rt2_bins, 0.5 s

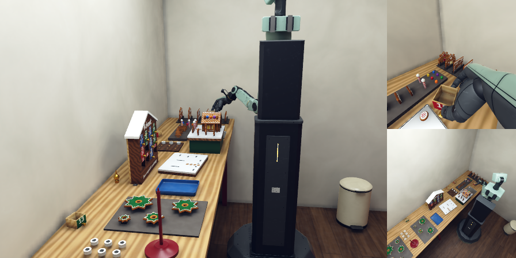R 575 429 1002, -22 53 -82, 92 38 0, 32, tips 20 21 148, 20 90 150, 8 54 76, -14 52 67. Base. Camera -2010 190 1611, 95 15 -28, 15 -99 -2

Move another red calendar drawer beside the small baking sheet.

0 167 78 91 128 128 148 217 128 128 128 128 128 128 128 128 128 128 128 128 128 128 128
